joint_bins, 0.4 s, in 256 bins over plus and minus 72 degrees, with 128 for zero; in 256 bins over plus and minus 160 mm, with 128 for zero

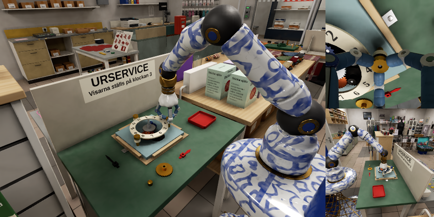R joints -35 41 -39 101 33 50 137, 531 52 64, 0 0 -100, -91 -41 0, 20, tips 0 -18 131, 15 10 132, -16 8 131. Torso joints 524. Base. Camera 11 580 549, 63 -60 -49, -70 -72 -2

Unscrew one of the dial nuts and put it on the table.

141 122 147 129 112 123 60 9 128 131 127 125 125 125 133 126 125 128 128 128 128
